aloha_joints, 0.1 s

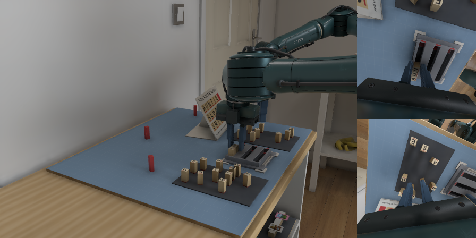R joints 101 39 -113 99 -83 73 24, 473 -177 879, 0 0 -100, -55 84 0, 21. L joints 85 13 -97 81 87 -81 -21, 483 11 846, 0 0 -100, -100 -1 0, 21. Torso joints 355. Base. Camera 152 860 1222, 50 -81 -31, -85 -52 -1
[1.487, 0.224, -1.698, 1.411, 1.511, -1.415, -0.362, 0.19, 1.769, 0.675, -1.973, 1.722, -1.455, 1.277, 0.416, 0.19, 0.355, 0.000, 0.000, 0.000]

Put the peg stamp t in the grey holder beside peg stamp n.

[1.505, 0.232, -1.685, 1.425, 1.524, -1.435, -0.367, 0.19, 1.769, 0.675, -1.973, 1.722, -1.455, 1.277, 0.417, 0.19, 0.355, 0.000, 0.000, 0.000]
